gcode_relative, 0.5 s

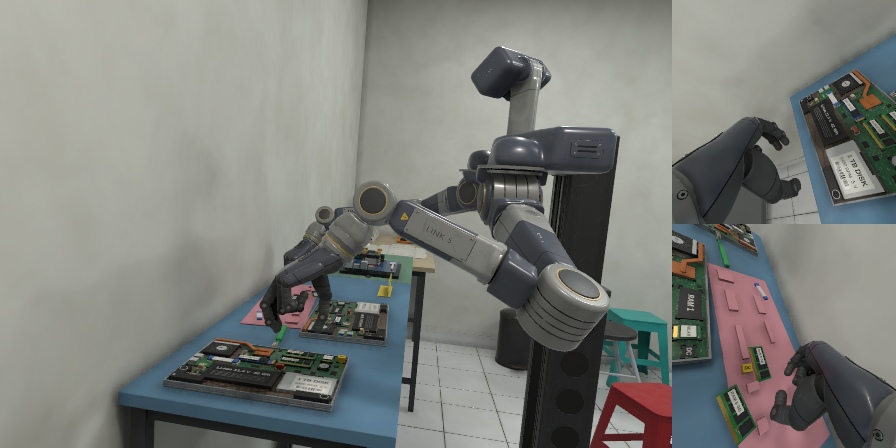R 617 -278 42, 0 1 -100, 64 77 0, 13, tips 17 27 107, 17 66 108, 6 43 74, -10 41 66, -21 39 60. L 434 426 153, 0 0 -100, -98 -20 0, 52, tips 15 -13 124, 24 -80 125, 7 -80 125, -10 -40 66, -22 -39 60. Base. Camera 259 1136 404, 17 -98 -11, -98 -18 7

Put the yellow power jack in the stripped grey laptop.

T1 G91 G1 X-33.2 Y35.5 Z0.7 A0.1 B0.0 C33.6 S10.3
T1 M100 (thumb) 0.0 3.2 -1.2
T1 M100 (index) 0.2 -0.2 -0.4
T1 M100 (middle) 0.0 -0.1 0.5
T1 M100 (ring) 0.0 -1.0 -0.1
T1 M100 (little) -0.1 0.1 0.5
T2 G91 G1 X0.0 Y0.0 Z0.0 A0.0 B0.0 C0.0 S52.0
